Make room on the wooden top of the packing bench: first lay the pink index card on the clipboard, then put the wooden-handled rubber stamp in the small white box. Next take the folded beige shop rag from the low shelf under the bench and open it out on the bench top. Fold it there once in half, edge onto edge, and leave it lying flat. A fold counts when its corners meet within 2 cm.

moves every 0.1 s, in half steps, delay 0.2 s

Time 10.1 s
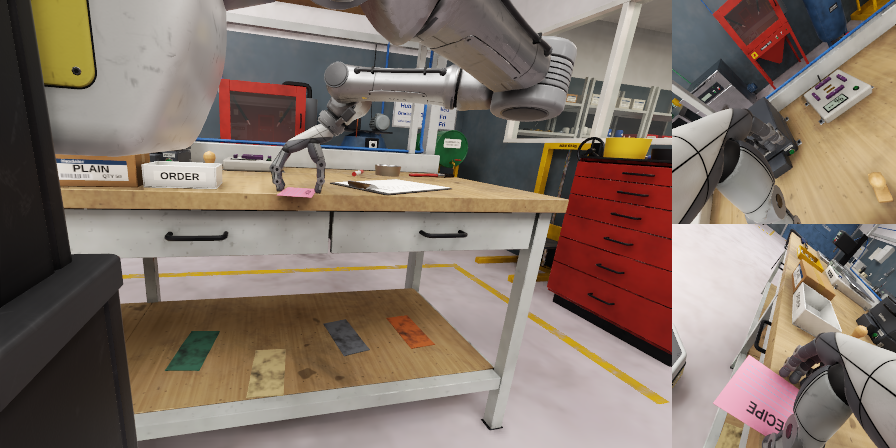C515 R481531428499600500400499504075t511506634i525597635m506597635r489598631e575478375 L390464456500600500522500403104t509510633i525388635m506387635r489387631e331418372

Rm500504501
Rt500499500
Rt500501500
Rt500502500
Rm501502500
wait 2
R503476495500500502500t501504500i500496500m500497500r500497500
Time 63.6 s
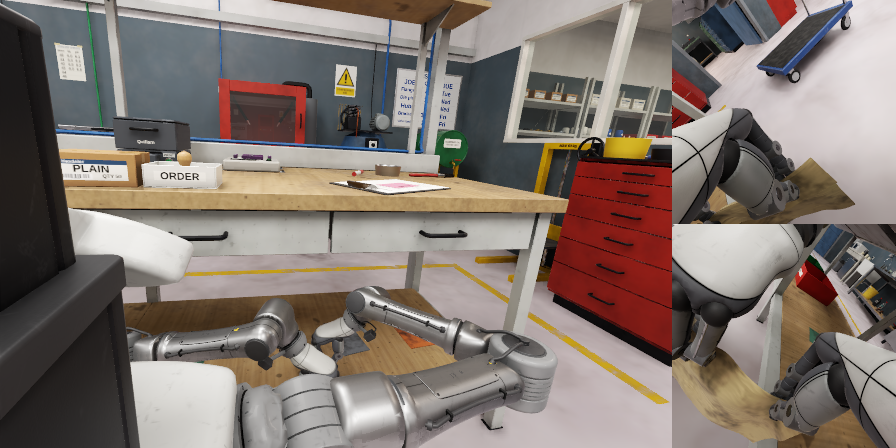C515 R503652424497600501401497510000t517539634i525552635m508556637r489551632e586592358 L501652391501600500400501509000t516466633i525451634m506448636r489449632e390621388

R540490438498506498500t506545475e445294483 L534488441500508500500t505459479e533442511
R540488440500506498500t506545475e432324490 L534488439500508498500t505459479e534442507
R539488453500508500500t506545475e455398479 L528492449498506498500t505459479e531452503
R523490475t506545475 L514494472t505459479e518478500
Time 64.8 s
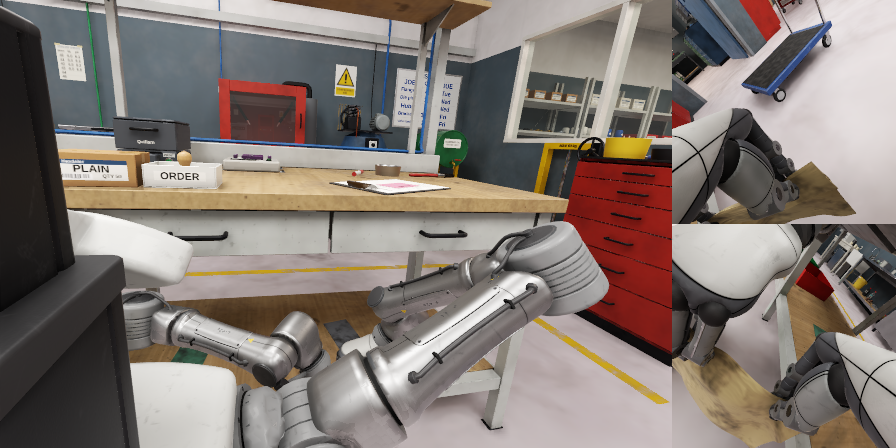C515 R518649404498600501402498519000t517539634i525552635m508556637r489551632e576542345 L512649371501600499402501519000t516466633i525451634m506448636r489449632e401601392

R500498498t506545475 Lt505459479
Rt506545475 Lt505459479
Rt506545475 Lt505459479
Rt506545475 Lt505459479
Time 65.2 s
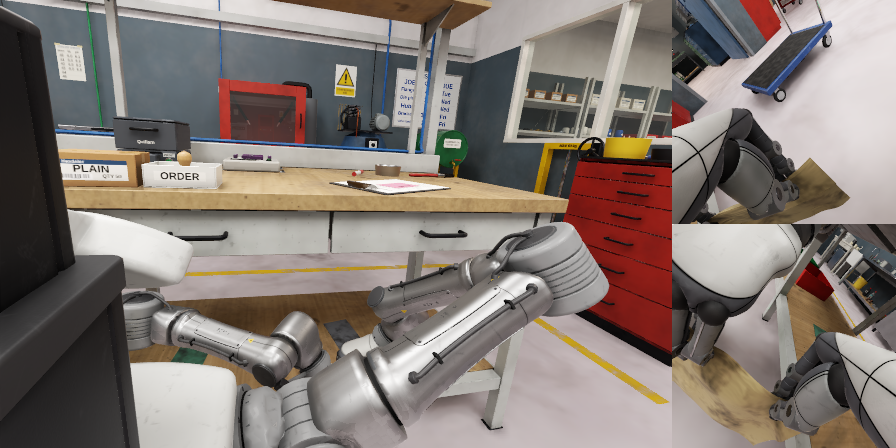C515 R518649404498600500402498519000t517539634i525552635m508556637r489551632e576542345 L512649371501600499402501518000t516466633i525451634m506449636r489449632e401601392

Rt506545475 Lt505459479
Rt506545475 Lt505459479
Rt506545475 Lt505459479
Rt506545475 Lt505459479
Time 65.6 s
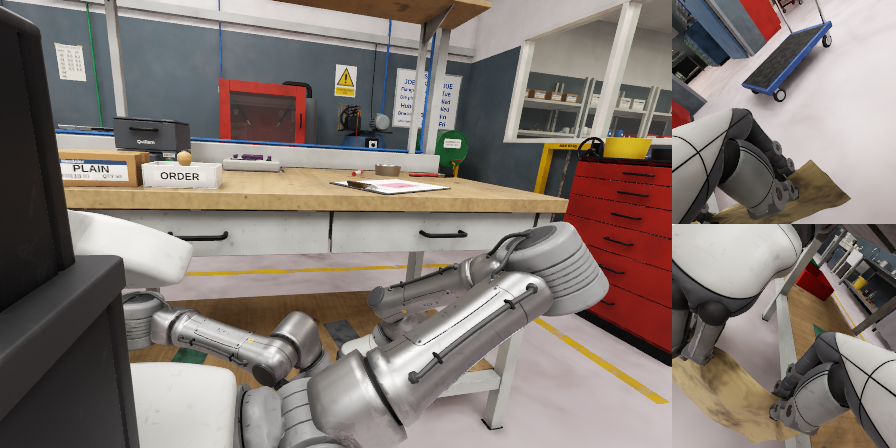C515 R518649404498600500402498519000t517539634i525552635m508556637r489551632e576542345 L512649371501600499402501518000t516466633i525451634m506448636r489449632e401601392

Rt506545475 Lt505459479
Rt506545475 Lt505459479
Rt506545475 Lt505459479
Rt506545475 Lt505459479
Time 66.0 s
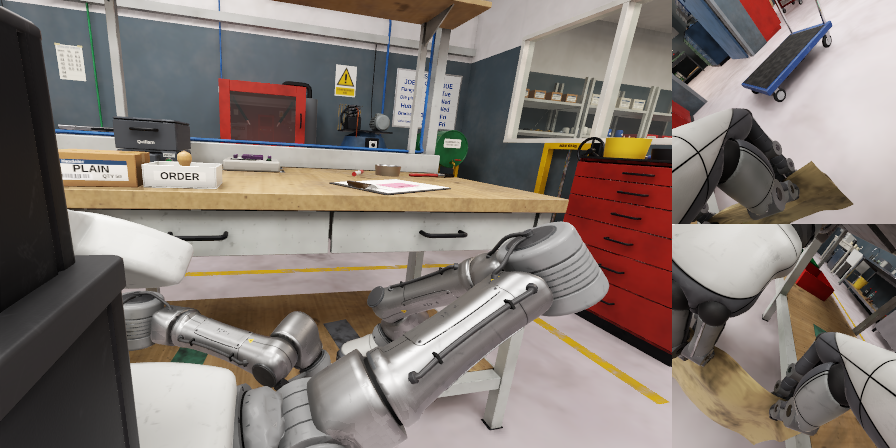C515 R518649404498600501402498519000t517539634i525552635m508556637r489551632e576542345 L512649371501600499402501518000t516466633i525451634m506448636r489449632e401601392

Rt506545475 Lt505459479
Rt506545475 Lt505459479
Rt506545475 Lt505459479
Rt506545475 Lt505459479
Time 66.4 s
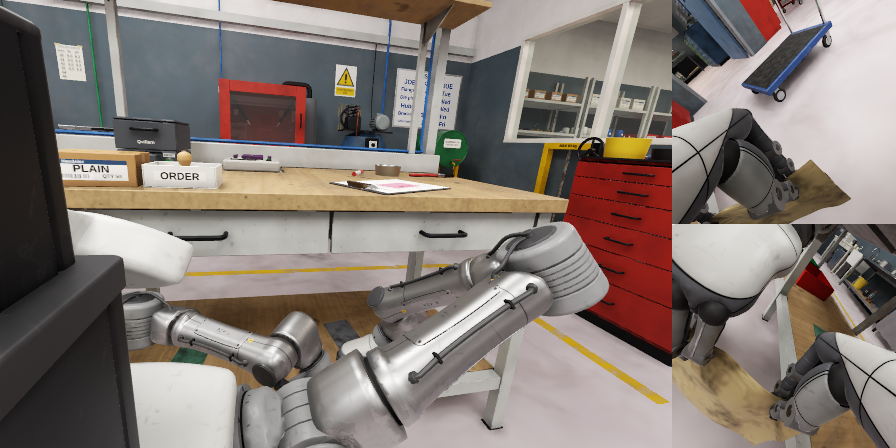C515 R518649404498600501402498519000t517539634i525552635m508556637r489551632e576542345 L512649371501600499402501518000t516466633i525451634m506449636r489449632e401601392

Rt506545475 Lt505459479
Rt506545475 Lt505459479
Rt506545475 Lt505459479e503532493
Rt506545475 L500498500502502500500t505459479e507570484
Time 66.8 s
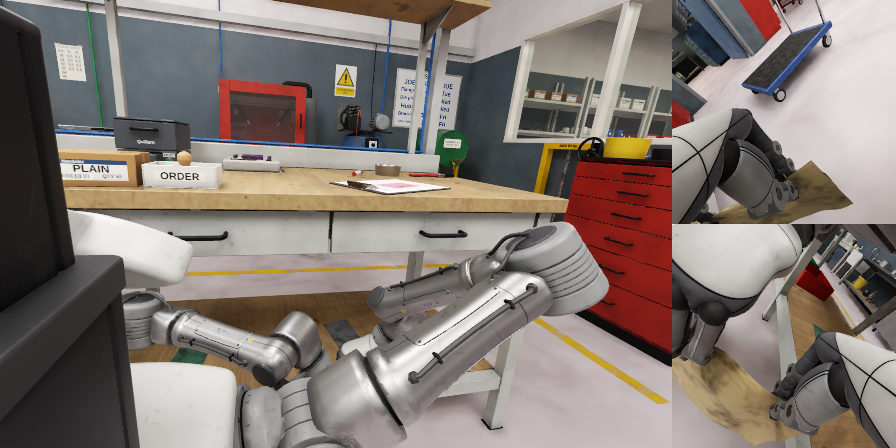C515 R518649404498600501402498519000t517539634i525552635m508556637r489551632e576542345 L512649371501600499402501518000t516466633i525451634m506449636r489449632e401601392

Rt506545475 Lt505459479e511590475
Rt506545475 L500500498500500500500t505459479e516594468
Rt506545475 Lt505459479e521588463
Rt506545475 Lt505459479e526584458
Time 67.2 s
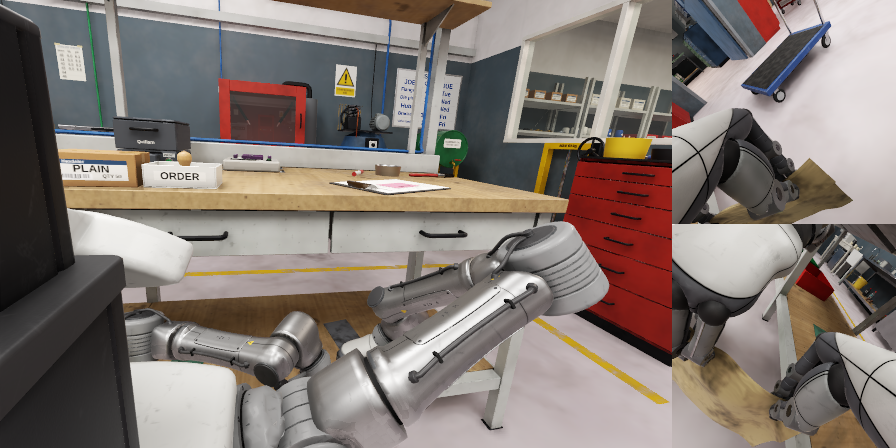C515 R518649404498600501402498519000t517539634i525552635m508556637r489551632e576542345 L513649372502600500402501519000t516466633i525451634m506448636r489449632e402613389

Rt506545475 Lt505459479e531578454
Rt506545475 Lt505459479e525554464
Rt506545475 Lt505459479
Rt506545475 Lt505459479
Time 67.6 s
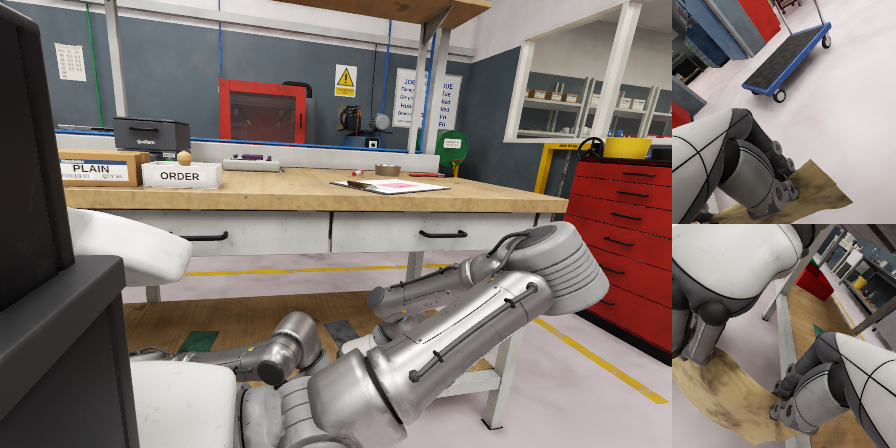C515 R518649404498600501402498519000t517539634i525552635m508556637r489551632e576542345 L513649371502600499402502519000t516466633i525451634m506448636r489449632e406632380

Rt506545475 Lt505459479
Rt506545475 Lt505459479
Rt506545475 Lt505459479
R500496500t506545475 L500496498t505459479
R500490500t506545475e500494502 L500490498t505459479e502494500
R500482498t506545475e500486502 L500482498t505459479e502486500
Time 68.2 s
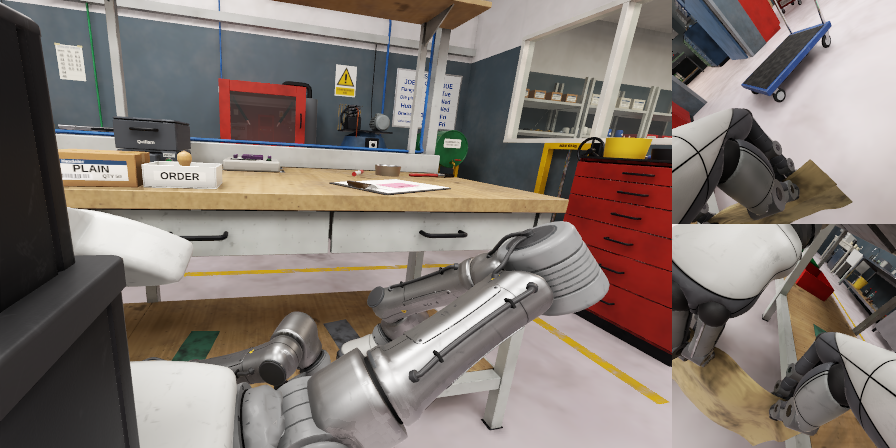C515 R518649404498600501402498519000t517539634i525552635m508556637r489551632e576542345 L513649371501600500402501519000t516466633i525451634m506448636r489449632e408634378

R500476498t506545475e502480502 L500476498t505459479e502478500
R500470498t506545475e502476502 L500472500t505459479e500472500
R500464500t506545475e502470502 L498466500t505459479e500466500
R500458500t506545475e502466500 L498458498t505459479e500462500
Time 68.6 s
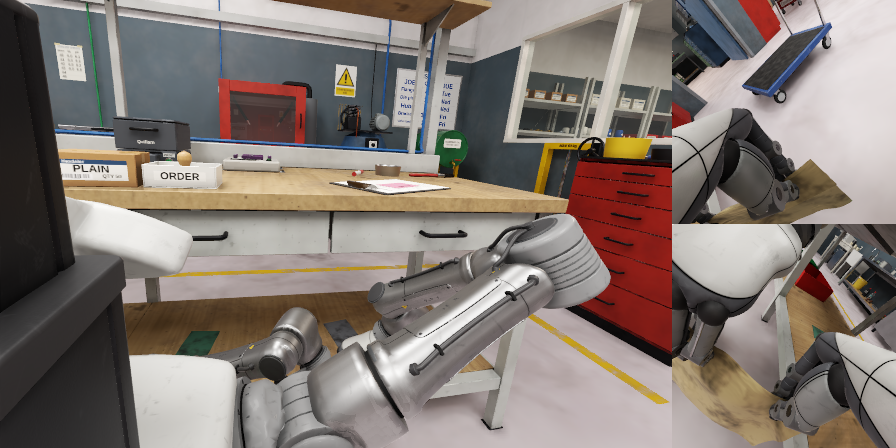C515 R518646404498600501402498519000t517539634i525552635m508556637r489551632e576538345 L513646371501600500402501519000t516466633i525451634m506449636r489449632e408631378

R500454498t506545475e502460498 L500452498t505459479e502458502
R500448498t506545475e499456496 L500448498t505459479e504454501
R500450498t506545475e500458498 L500452498t505459479e502456502
R500456498t506545475e502464500 L500458498t505459479e502460500
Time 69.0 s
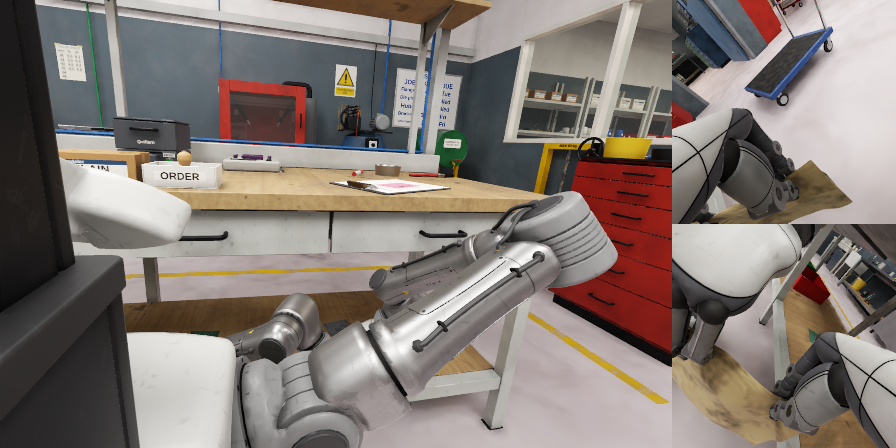C515 R518637404498600501402498519000t517539634i525552635m508556637r489551632e576530345 L513637371501600500402501519000t516466633i525451634m506449636r489449632e408623378

R500460498t506545475e504466501 L500462500t505459479e502462500
R500460500t506545475e503466503 L500460500t505459479e500460498
R500460498t506545475e503464503 L498458498t505459479e500460500
R500458498t506545475e502464502 L498458498t505459479e500460500
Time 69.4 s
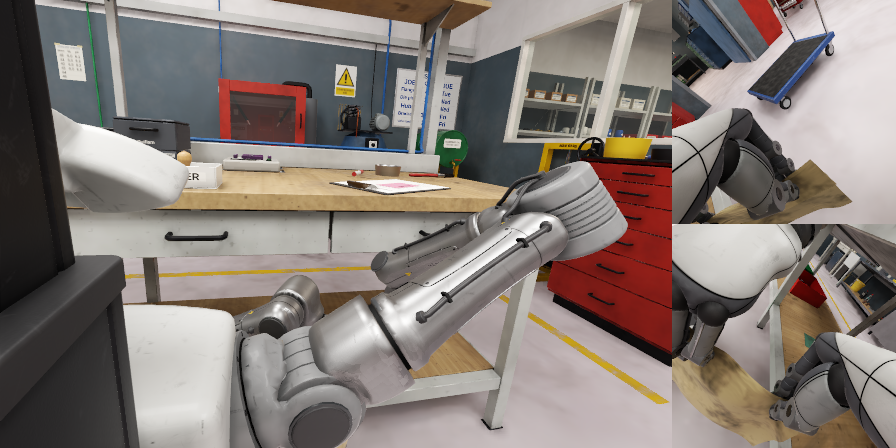C515 R518627404498600501402498519000t517539634i525552635m508556637r489551632e575521344 L513628372501600500402501519000t516466633i525451634m506448636r489449632e408614378

R498454498t506545475e502462500 L500456498t505459479e502458500
R500456500t506545475e502462502 L500458498t505459479e502458500
R500456498t506545475e502462502 L500456498t505459479e502458500
R500458498t506545475e502464502 L500458498t505459479e500460500
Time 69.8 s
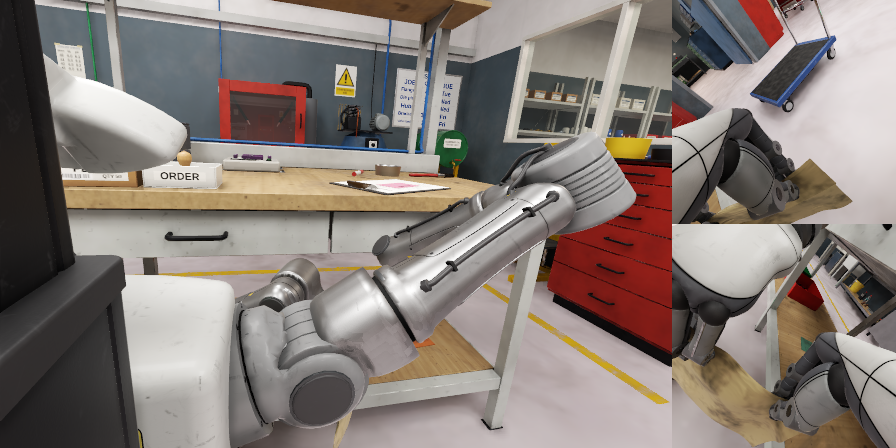C515 R518619404498600501402498519000t517539634i525552635m508556637r489551632e575512344 L513619372501600500402501519000t516466633i525451634m506448636r489449632e408605378

R500460498t506545475e502464502 L500460498t505459479e502460500
R500460498t506545475e502466502 L498460498t505459479e500462500
R498458500t506545475e502466502 L498460498t505459479e500462500
R498458498t506545475e502466502 L500460498t505459479e502460500
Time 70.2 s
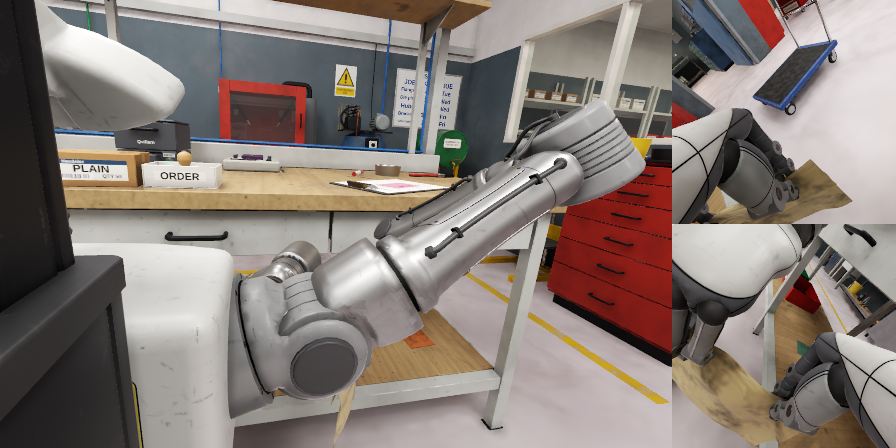C515 R519610404498600501402498519000t517539634i525552635m508556637r489551632e575503344 L513610371501600500402501519000t516466633i525451634m506449636r489449632e408596378

R500458498t506545475e502464502 L500458500t505459479e502460500
R500458498t506545475e502464502 L500458498t505459479e502460500
R500458498t506545475e502464502 L498458498t505459479e502460500
R500458498t506545475e502464502 L498460498t505459479e502460500
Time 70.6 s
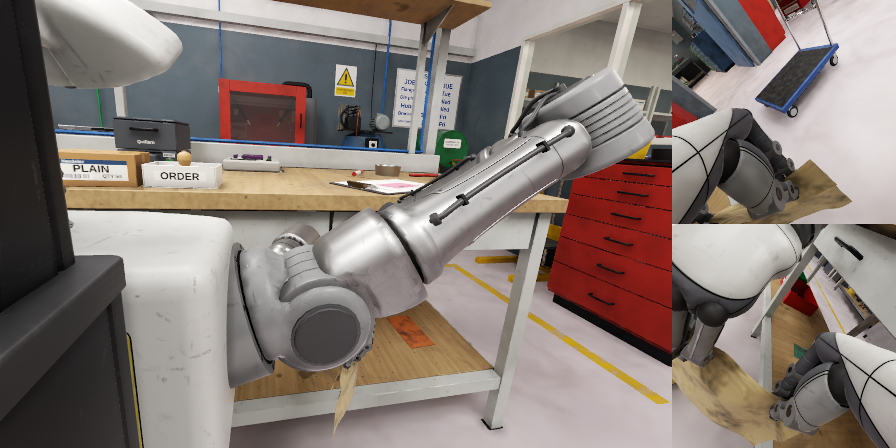C515 R518601404498600501402498519000t517539634i525552635m508556637r489551632e575494344 L513602372501600500402501519000t516466633i525451634m506448636r489449632e408588378

R500458498t506545475e502464502 L500460498t505459479e502460500
R500460498t506545475e502466502 L500458498t505459479e502460500
R500460498t506545475e502466502 L500458498t505459479e502460500
R498458498t506545475e502466502 L500460498t505459479e502460500
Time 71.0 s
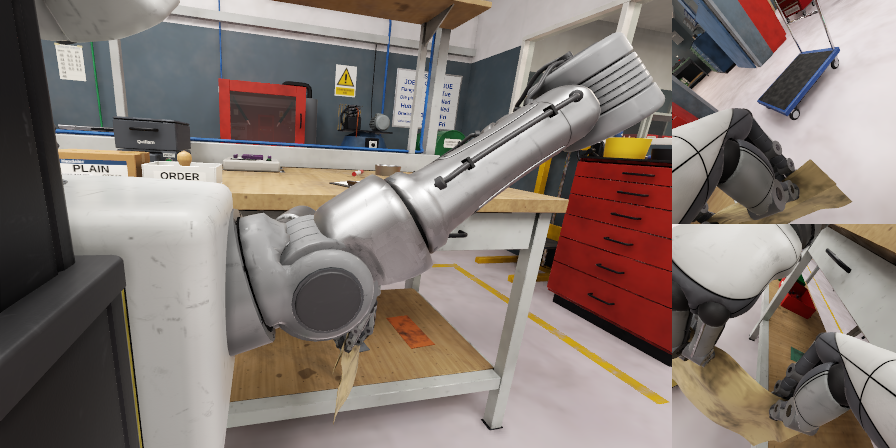C515 R519593404498600501402498519000t517539634i525552635m508556637r489551632e575486344 L513593371501600500402501519000t516466633i525451634m506448636r489449632e408579378

R498458500t506545475e502466502 L500460498t505459479e502460500
R500460498t506545475e502466502 L498460498t505459479e500460500
R500458498t506545475e502464500 L498458498t505459479e502460500
R500458498t506545475e502464502 L498458498t505459479e502460500
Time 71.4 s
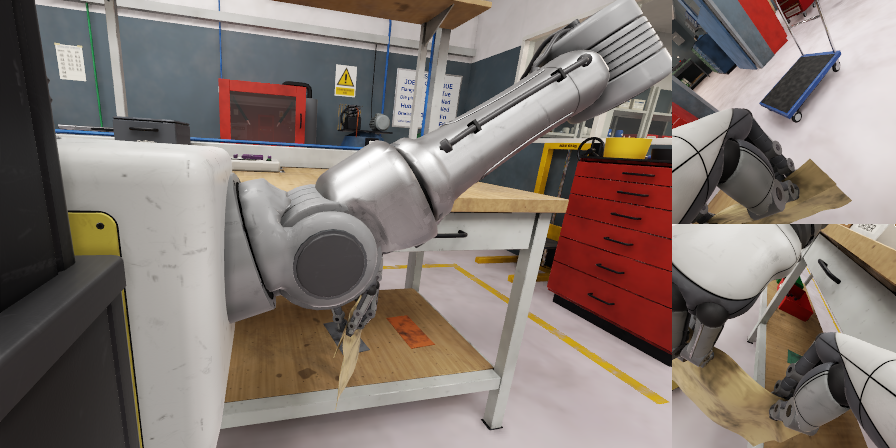C515 R518584404498600501402498519000t517539634i525552635m508556637r489551632e575477344 L513585371501600500402501519000t516466633i525451634m506449636r489449632e408571378

R500458498t506545475e502464502 L500458498t505459479e502460500
R500460498t506545475e504466501 L500460498t505459479e502460500
R498460498t506545475e504466501 L500460498t505459479e502460500
R498458498t506545475e502466502 L498460498t505459479e502460500
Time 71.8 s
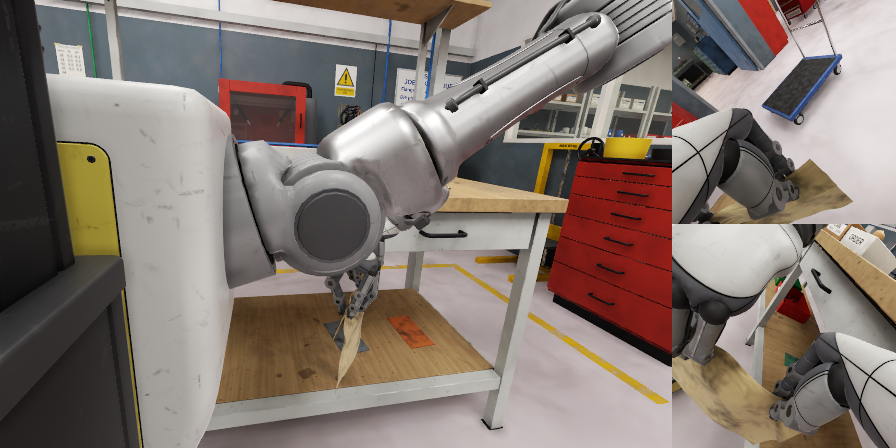C515 R519576404498600501402498519000t517539634i525552635m508556637r489551632e575469344 L513576372501600500402501519000t516466633i525451634m506448636r489449632e408562378

R500458498t506545475e502466502 L498460498t505459479e502462500
R500458498t506545475e502464502 L500458498t505459479e502460500
R500458498t506545475e502464502 L500458498t505459479e502458500
R500458498t506545475e502464502 L500458498t505459479e502458500
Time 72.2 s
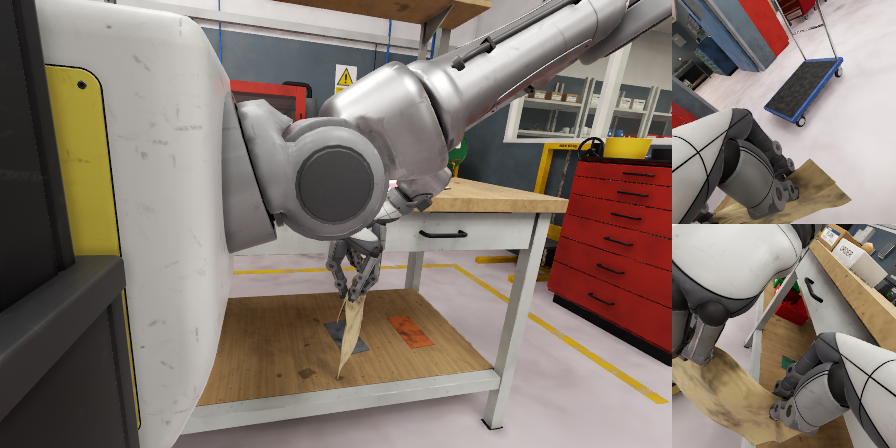C515 R519567404498600501402498519000t517539634i525552635m508556637r489551632e575460344 L513568372501600500402501519000t516466633i525451634m506448636r489449632e408554378

R500456498t506545475e502464502 L498458498t505459479e502458500
R498456498t506545475e502464502 L498458498t505459479e502458500
R498460498t506545475e502466502 L497460497t505459479e502460500
R500464498t506545475e505468503 L499464496t505459479e502462498
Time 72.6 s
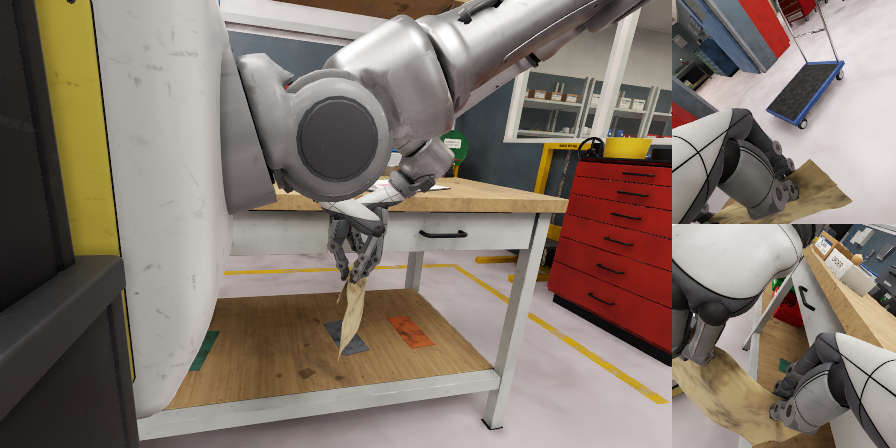C515 R519557404498600501402498519000t517539634i525552635m508556637r489551632e575449344 L513558372501600500402501519000t516466633i525451634m506448636r489449632e408543378

R500468498t506545475e507472505 L500468498t505459479e499464496
R500476498t506545475e505480505 L500476498t505459479e500472498
R498482498t506545475e502488502 L498484498t505459479e502482500
R498488498t506545475e502496500 L498488498t505459479
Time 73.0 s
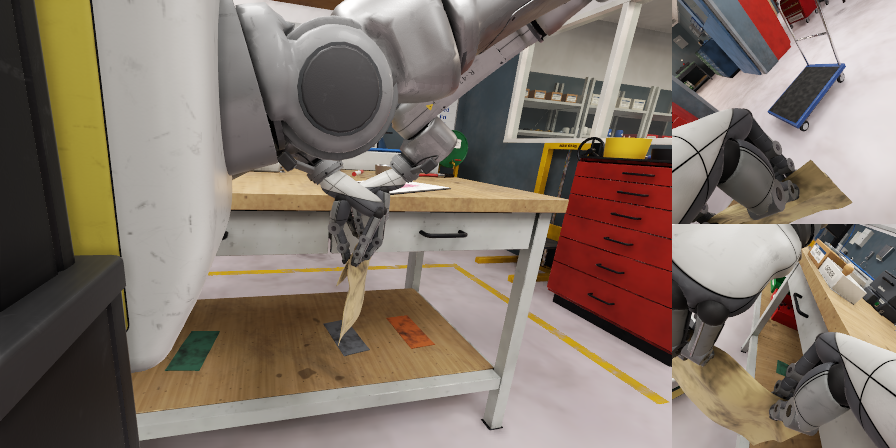C515 R519551404498600501402498518000t517539634i525552635m508556637r489551632e576444345 L513551371501600500402501519000t516466633i525451634m506449636r489449632e408537378

Rt506545475 Lt505459479
Rt506545475 L500496498t505459479
Rt506545475 Lt505459479
Rt506545475 Lt505459479
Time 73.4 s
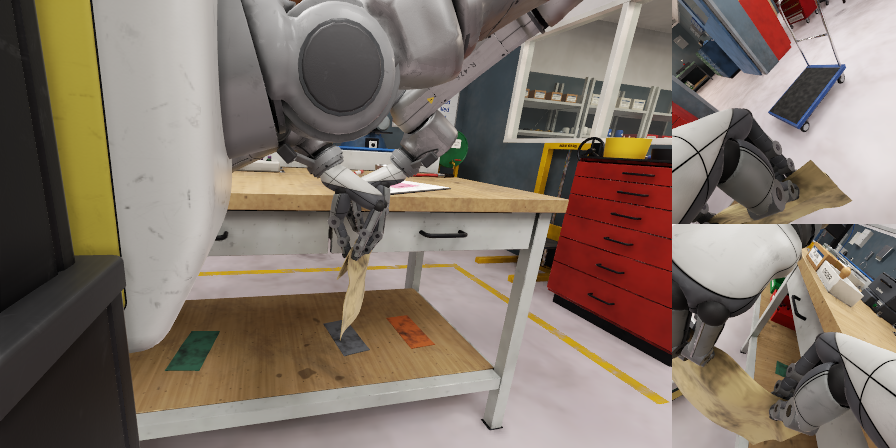C515 R518549404498600501402498519000t517539634i525552635m508556637r489551632e576442345 L513549372501600500402501519000t516466633i525451634m506448636r489449632e408534378

Rt506545475 Lt505459479
Rt506545475 Lt505459479
Rt506545475 Lt505459479
R500498498t506545475 Lt505459479
R500496498t506545475 Lt505459479
R500490498t506545475e502496502 L498492498t505459479e502492500
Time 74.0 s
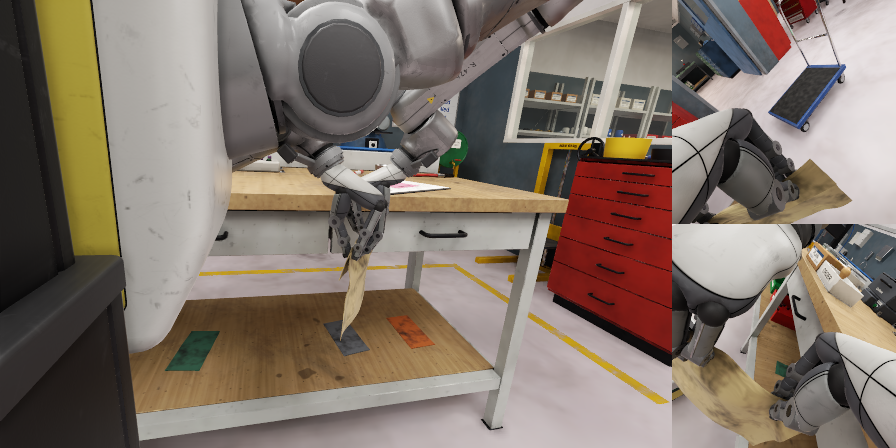C515 R518549404498600501402498519000t517539634i525552635m508556637r489551632e576441345 L513549372501600500402501519000t516466633i525451634m506448636r489449632e408534378

R500482498t506545475e502486502 L498482498t505459479e502482500
R500472498t506545475e502478502 L497470497t505459479e502472500
R497462497t506545475e502470500 L499462496t505459479e502464500
R497452497t506545475e502462498 L500454498t505459479e504458501
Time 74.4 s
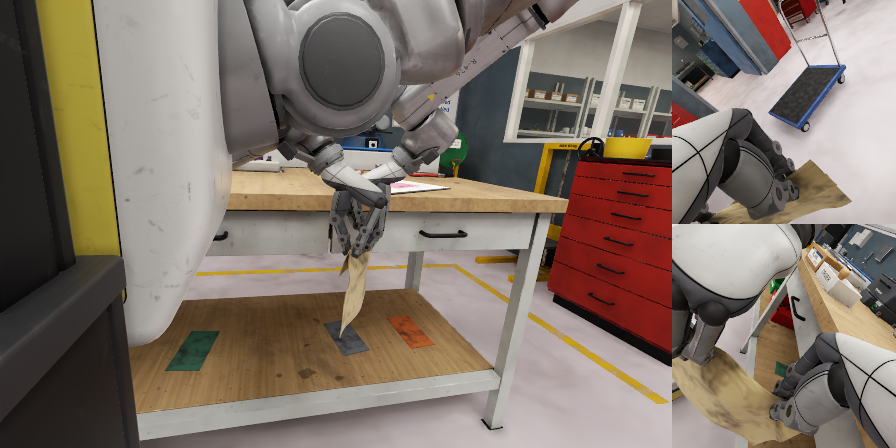C515 R519547404498600501402498519000t517539634i525552635m508556637r489551632e576440345 L513548372501600500402501519000t516466633i525451634m506448636r489449632e408533378

R500448498t506545475e500458498 L500450498t505459479e504454501
R500450498t506545475e502460500 L498452498t505459479e504454501
R498452498t506545475e502462500 L498452498t505459479e502456500
R498456498t506545475e502462500 L500456498t505459479e502458500
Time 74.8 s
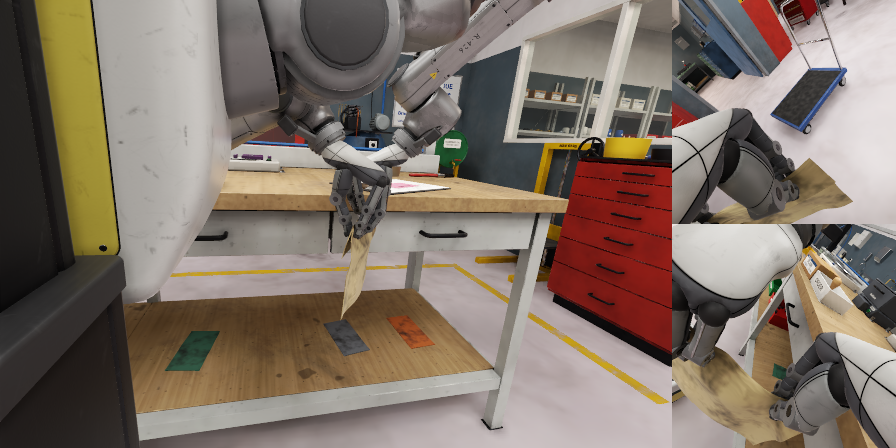C515 R519538404498600501402498519000t517539634i525552635m508556637r489551632e575431344 L513538372501600500402501519000t516466633i525451634m506448636r489449632e408524378

R500460498t506545475e502466502 L499460496t505459479e502460500
R500462498t506545475e504468501 L499462496t505459479e502462500
R499462496t506545475e504468501 L498462498t505459479e502462500
R499458496t506545475e502464502 L498458498t505459479e502460500
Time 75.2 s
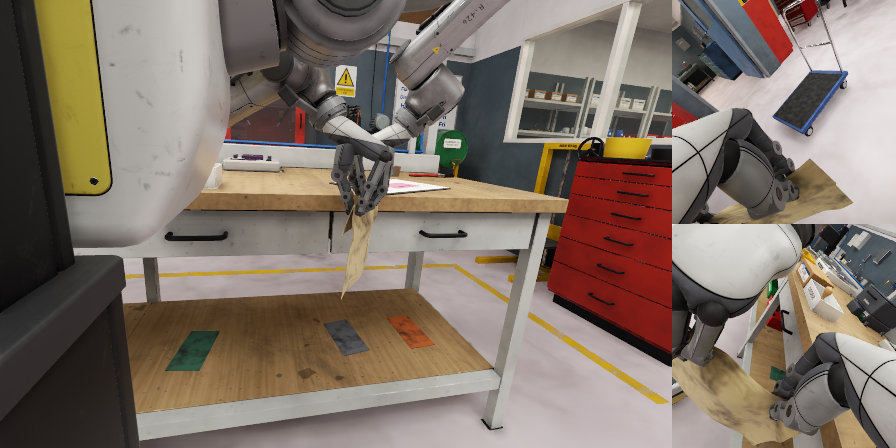C515 R519529404498600501402498519000t517539634i525552635m508556637r489551632e575422344 L513529372501600500402501519000t516466633i525451634m506449636r489449632e408515378

R498456498t506545475e502464502 L498458498t505459479e502458500
R498456498t506545475e502464502 L499456496t505459479e502458500
R500458498t506545475e504466501 L499458496t505459479e502458500
R500456498t506545475e504464501 L499458496t505459479e502458500
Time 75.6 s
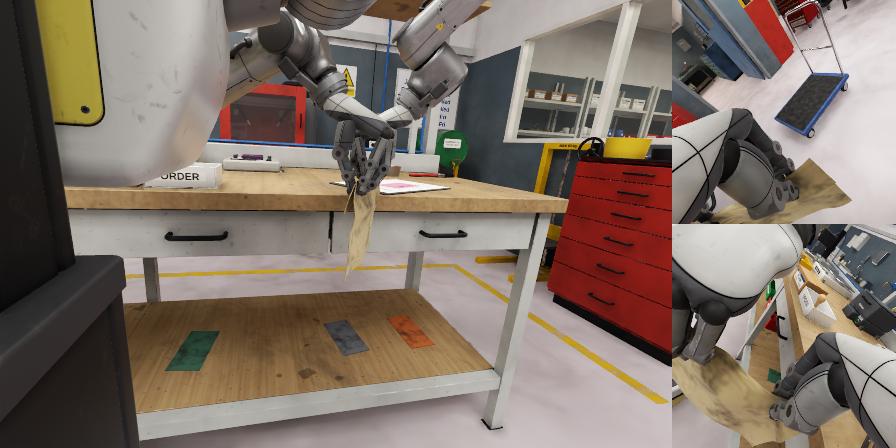C515 R519520404498600501402498519000t517539634i525552635m508556637r489551632e575413344 L513521372501600500402501519000t516466633i525451634m506449636r489449632e408507378

R499456496t506545475e502462502 L498458498t505459479e502458500
R497456497t506545475e502462502 L498456498t505459479e502458500
R498458498t506545475e502464502 L498456498t505459479e502458500
R500458498t506545475e502466502 L499458496t505459479e502458500
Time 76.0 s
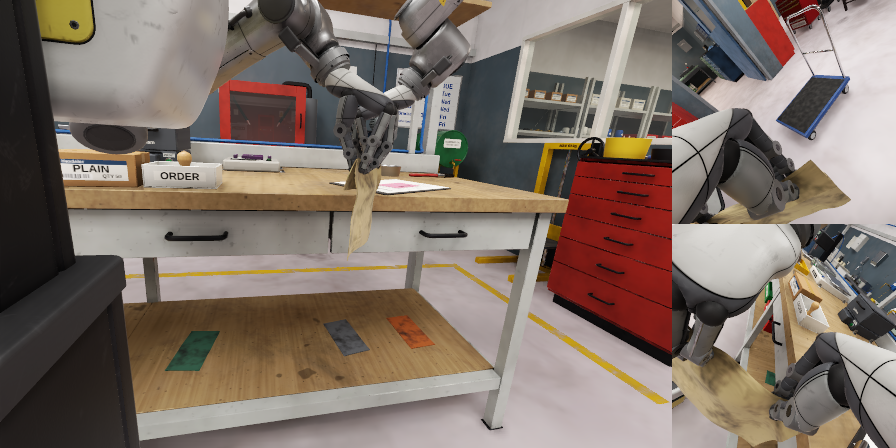C515 R519511404498600501402498519000t517539634i525552635m508556637r489551632e575404344 L513512372501600500402501519000t516466633i525451634m506449636r489449632e408498378

R500458498t506545475e504464499 L499458496t505459479e502458500
R500458498t506545475e504464501 L500458498t505459479e502458500
R497456497t506545475e502464502 L498458498t505459479e502458500
R497458497t506545475e502464502 L497460497t505459479e502460500
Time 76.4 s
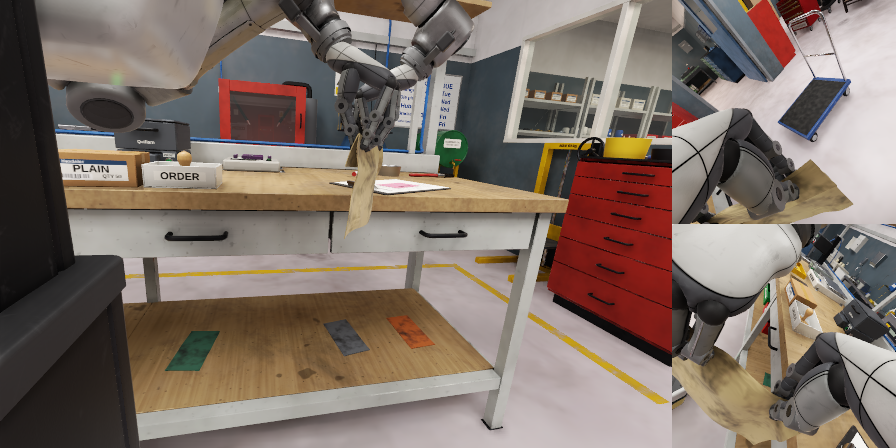C515 R519502404498600501402498519000t517539634i525552635m508556637r489551632e575395344 L513503372501600500402501519000t516466633i525451634m506449636r489449632e408489378

R498462498t506545475e505468503 L497462497t505459479e502462500
R500468498t506545475e507474505 L498468498t505459479e502464498
R500478498t506545475e507482505 L500478498t505459479e500474498
R499488496t506545475e505494503 Lt505459479e502486498
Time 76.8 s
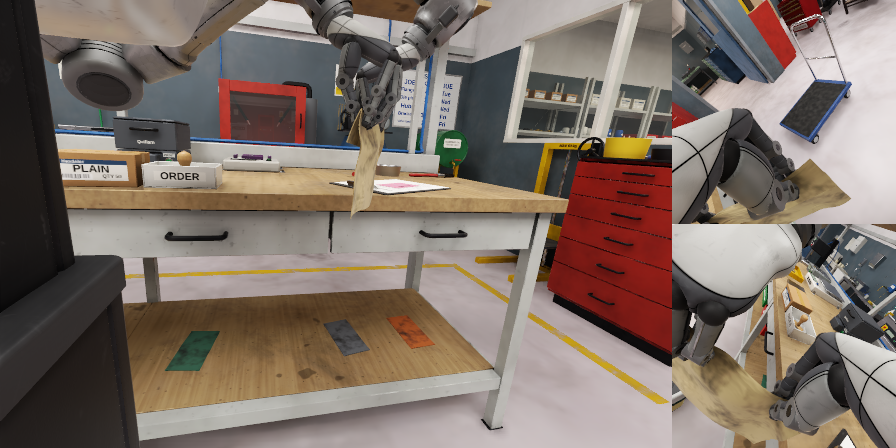C515 R519494404498600500402498519000t517539634i525552635m508556637r489551632e575387344 L513494372501600500402501519000t516466633i525451634m506449636r489449632e408480378

Rt506545475 Lt505459479
R498496498t506545475 Lt505459479
Rt506545475 Lt505459479
Rt506545475 Lt505459479
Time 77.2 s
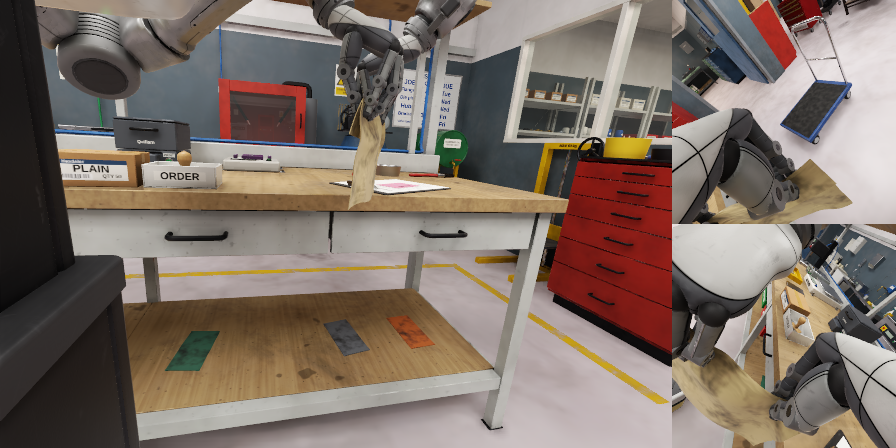C515 R519491404498600500402498519000t517539634i525552635m508556637r489551632e576384345 L513492372501600500402501519000t516466633i525451634m506448636r489449632e408477378

Rt506545475 Lt505459479
Rt506545475 Lt505459479
Rt506545475 Lt505459479
Rt506545475 Lt505459479
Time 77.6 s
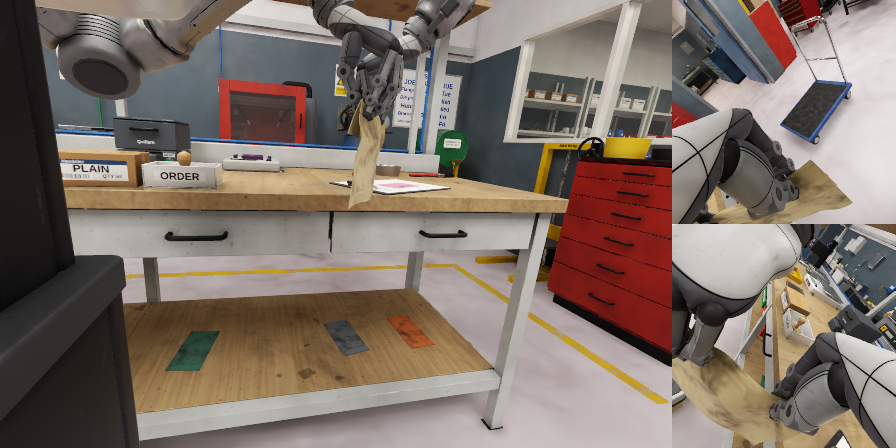C515 R519491404498600501402498519000t517539634i525552635m508556637r489551632e576384345 L513492372501600500402501519000t516466633i525451634m506449636r489449632e408477378

Rt506545475 Lt505459479
Rt506545475 Lt505459479
Rt506545475 Lt505459479
Rt506545475 Lt505459479
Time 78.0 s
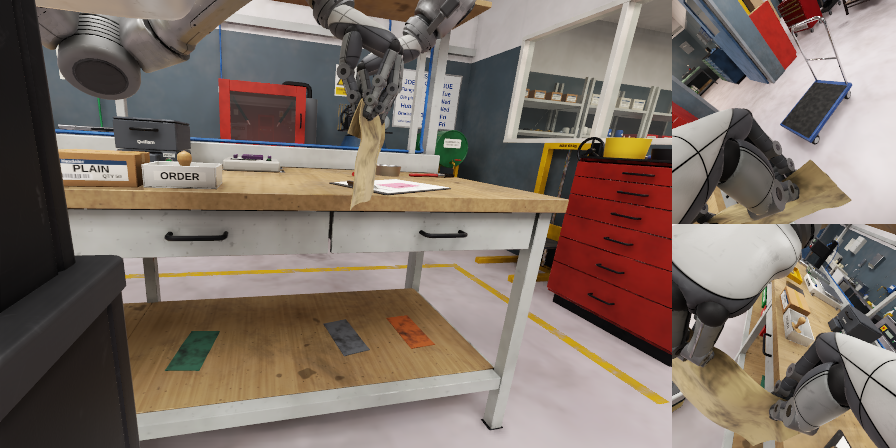C515 R519491404498600501402498519000t517539634i525552635m508556637r489551632e576384345 L513492372501600500402501519000t516466633i525451634m506449636r489449632e408477378

Rt506545475 Lt505459479
Rt506545475 Lt505459479
R497498505t506545475 L497498505500498500500t505459479
R489500533500494500500t506545475 L495498534500494500500t505459479e485466524
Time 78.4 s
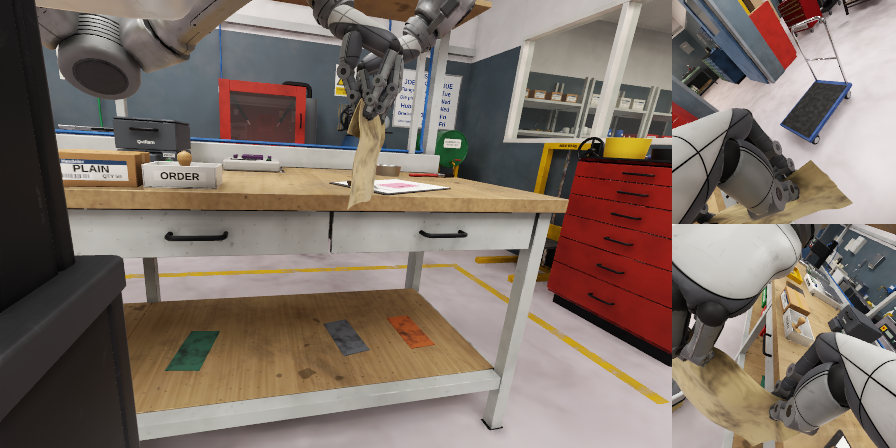C515 R519491404498600501402498519000t517539634i525552635m508556637r489551632e576384345 L513492372501600500402501519000t516466633i525451634m506449636r489449632e408477378

R481500561500488500500t506545475 L495500564500488500500t505459479e470438541
R482500579500486500500t506545475e572702519 L495500583500484500500t505459479e467424544
R486500585502488500500t506545475e550726534 L494500587500484500500t505459479e470420541
R478500587504486499500t506545475 L494498587500484498500t505459479e475414536
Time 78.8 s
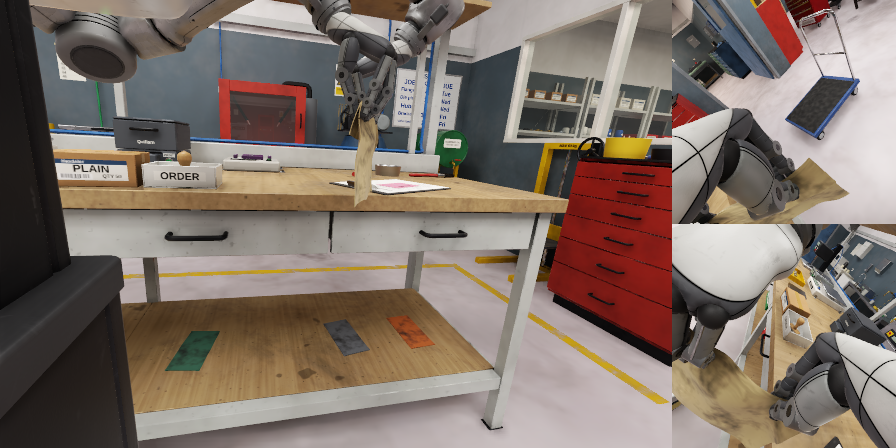C515 R516491413498600500401498513000t517539634i525552635m508556637r489551632e582396348 L512492381501600500401501513000t516466633i525451634m506448636r489449632e404470382

R472500588502484498500t506545475 L491498590500484498500t505459479e484412530
R466498591502482498500t506545475 L489498592502482498500t505459479e489412523
R469500593502482500500t506545475 L490498594502482498500t505459479e499416516
R473502592502482500500t506545475 L492500594502482500500t505459479e512418510
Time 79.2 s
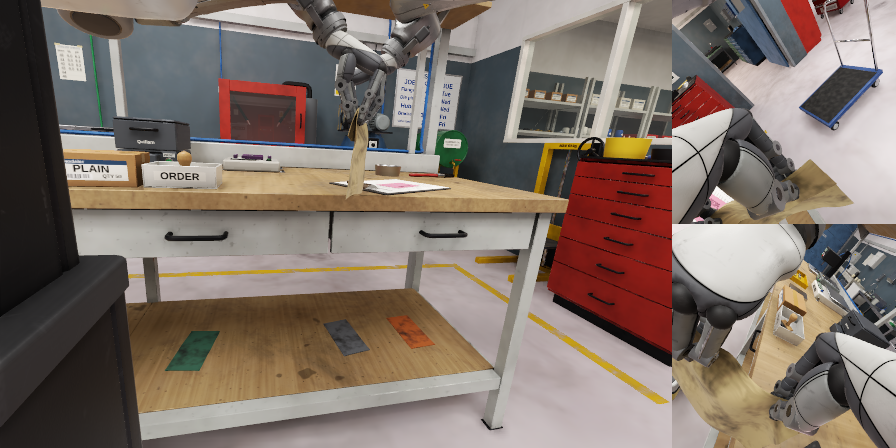C515 R511492435498600500400498500000t517539634i525552635m508556637r489551632e583441365 L511493404501600500400501499000t516466633i525451634m506448636r489449632e398447391

R472502590502484500500t506545475 L492502594502484500500t505459479e521428504
R472502590502484500500t506545475 L489504592502484500500t505459479e528438498
R470504588502484498500t506545475 L487506593502484500500t505459479e538450494
R466506589503484497500t506545475 L483508592502484498500t505459479e540476494
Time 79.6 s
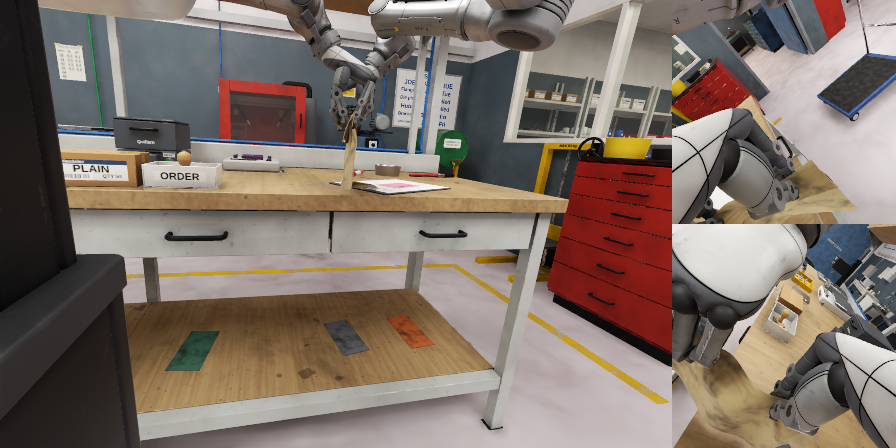C515 R506493453498600499401498489000t517539634i525552635m508556637r489551632e572450380 L509493422501600500401501488000t516465633i525451634m506448636r489449632e400434393

R466508591504484499500t506545475 L482508590502484498500t505459479
R462508578504488499500t506545475 L473512573502488500500t505459479
R451516549t506545475 L456520542t505459479
R443522522t506545475 L444526514t505459479
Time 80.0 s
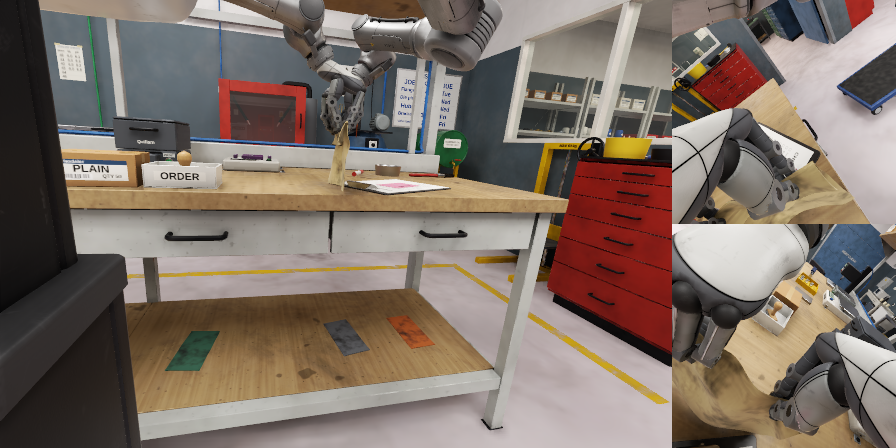C515 R499496473498600499402498478000t517539634i525552635m508556637r489551632e553453398 L506495443502600500403502477000t516465633i525451634m506448636r489449632e407429391

R442524504504502499500t506545475 L438528497502504500500t505459479
R443530494t506545475 L440530488t505459479
R446534489t506545475 L444534487t505459479
R446536487t506545475 L446536487t505459479
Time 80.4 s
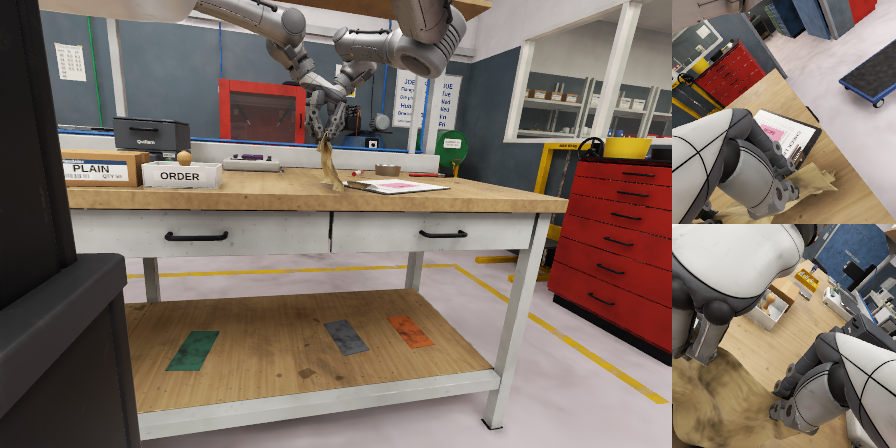C515 R487502478499600499403499478000t517539634i525552635m508556637r489551632e541456405 L494502447502600501403502477000t516465633i525451634m506448636r489449632e399433393

R446536485t506545475 L446538485t505459479
R446536485t506545475 L445536483t505459479
R448534485t506545475e473520506 L445536483t505459479
R446534485t506545475e471518506 L446534485t505459479
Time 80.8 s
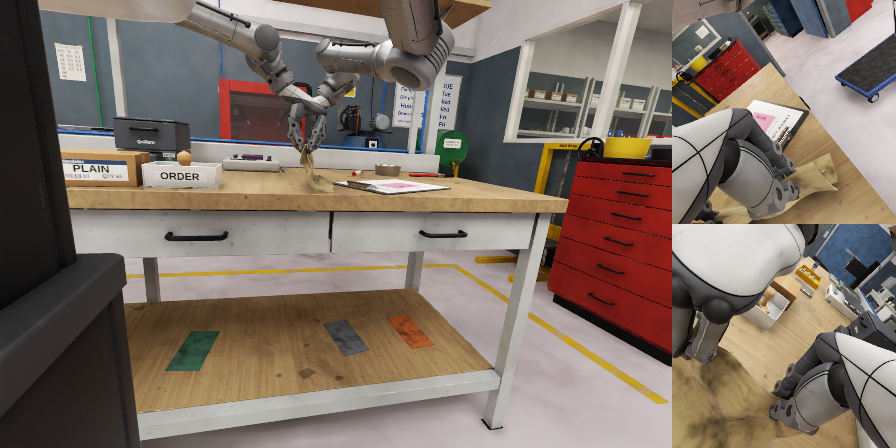C515 R476510476499600500403499478000t517539634i525552635m508556637r489551632e537462406 L483510444502600501403502477000t516465633i525451634m506448636r489449632e386437394

R448536485t506545475 L446536485498500502500t505459479
R446536485t506545475 L448536485t505459479
R448536485t506545475 L448536485t505459479
R458526486t506545475 L458528486t505459479e470514494
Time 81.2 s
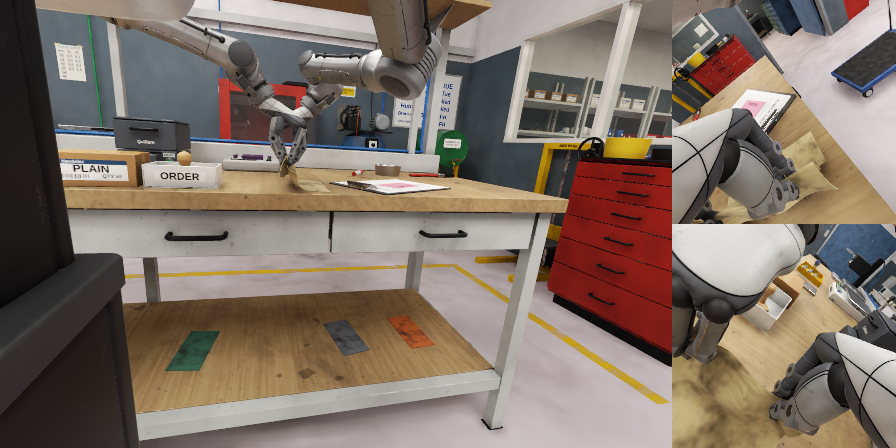C515 R465518473499600500402499478000t517539634i525552635m508556637r489551632e532466406 L471518442501600500403501477000t516465633i525451634m506448636r489449632e375440394

R478510492t506545475 L478512491t505459479e489506498
Rt506545475 L495500495t505459479e502504500
R501498496t506545475 Lt505459479e506506501
Rt506545475 Lt505459479
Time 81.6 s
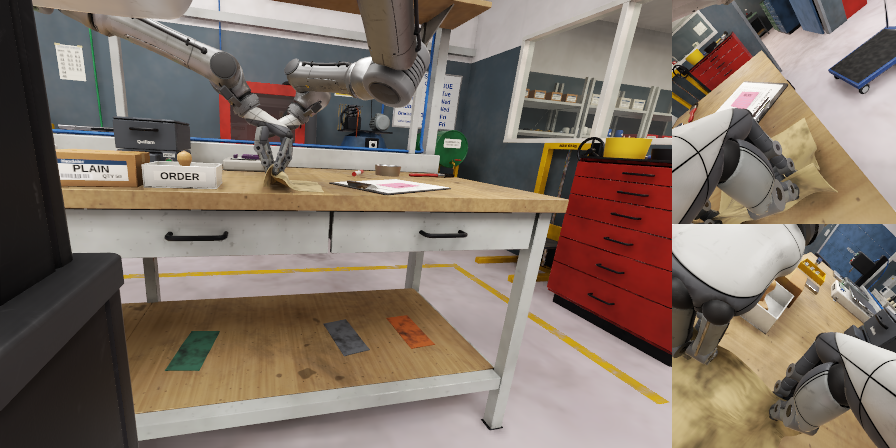C515 R457523472499600500403499478000t517539634i525552635m508556637r489551632e528470406 L464523440501600500403501477000t516465633i525451634m506448636r489449632e368442393

Rt506545475 Lt505459479
Rt506545475 Lt505459479
Rt506545475 Lt505459479
Rt506545475 L497496495t505459479
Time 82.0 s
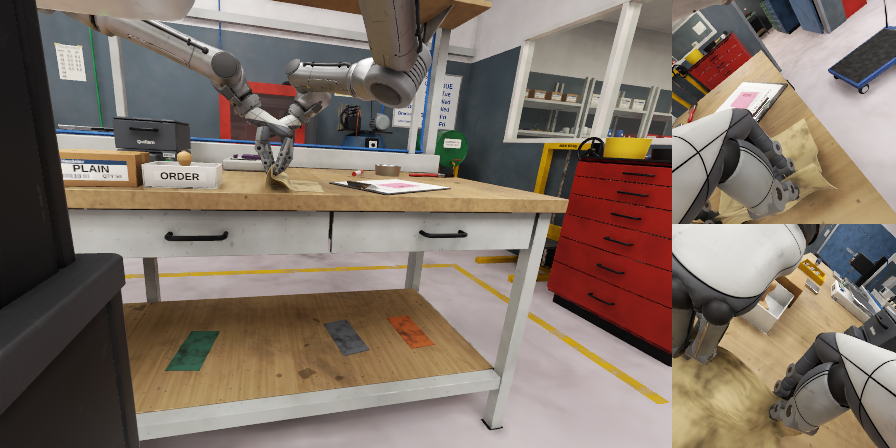C515 R458523471499600500403499478000t517539634i525552635m508556637r489551632e528470406 L465523440501600500403501477000t516465633i525451634m506448636r489449632e369443393

R499498496t506545475 Lt505459479
Rt506545475 L497498497t505459479
Rt506545475 Lt505459479
Rt506545475 Lt505459479
Rt506545475 L499500496t505459479
